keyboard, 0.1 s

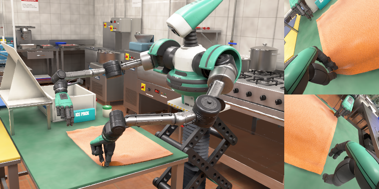R -338 481 1359, 0 100 0, 45 0 -89, 50, tips 15 14 125, 24 79 126, 6 80 125, -10 40 66, -22 39 59. L -121 531 1051, 0 100 0, 58 0 -81, 1, tips 12 -34 125, 24 -49 125, 6 -52 125, -10 -43 56, -22 -42 51. Base. Camera 548, 1 24 97, 100 -3 0

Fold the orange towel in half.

R> d2 f4 x1 L> x1
